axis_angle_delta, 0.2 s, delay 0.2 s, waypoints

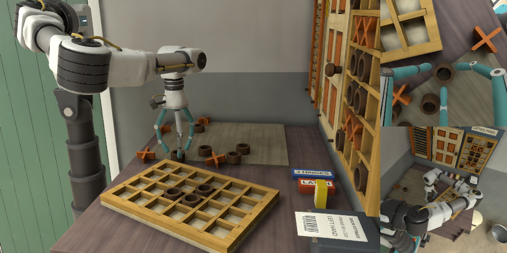R 399 -143 40, 0 0 -100, -33 94 0, 58, tips 0 -35 199, 30 18 199, -31 18 199. Base. Camera 600 -1120 458, -15 93 -32, 99 14 -4

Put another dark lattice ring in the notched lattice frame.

position: -0.1 0.0 -0.4; gripper: 5.8; thumb: 0.0 0.0 0.0; index: 0.0 0.0 0.0; middle: 0.0 0.0 0.0
base: 0.0 0.0 0.0
